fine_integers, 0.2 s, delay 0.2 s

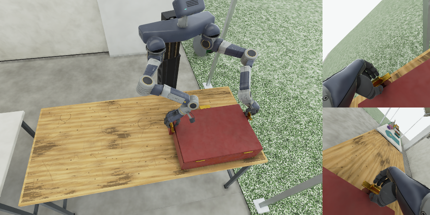R 466 -254 163, 0 0 -100, -24 -97 0, 29, tips 15 25 124, 21 69 125, 4 69 125, -13 70 122, -27 72 109. L 599 291 161, 0 0 -100, -25 -97 0, 29, tips 15 -25 125, 21 -69 125, 4 -68 125, -12 -70 122, -27 -72 109. Base. Camera 1043 -635 1262, -54 27 -80, 42 91 3
46592,-25433,16290,31168,-3827,-18,2911,1533,2495,12448,2066,6924,12514,424,6887,12493,-1272,6982,12153,-2729,7154,10921,59855,29134,16092,31128,-3941,-39,2873,1514,-2500,12456,2063,-6906,12514,417,-6840,12515,-1203,-6988,12183,-2742,-7150,10916,0,0,0

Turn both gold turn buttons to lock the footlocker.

46598,-25439,16292,31166,-3827,-17,1859,1541,3138,12450,2066,6524,12513,425,6397,12498,-1272,6319,12156,-2732,6491,10924,59867,29147,16097,31128,-3941,-40,1684,1523,-3213,12458,2063,-6506,12514,418,-6229,12522,-1203,-6225,12186,-2753,-6486,10919,2,-7,1
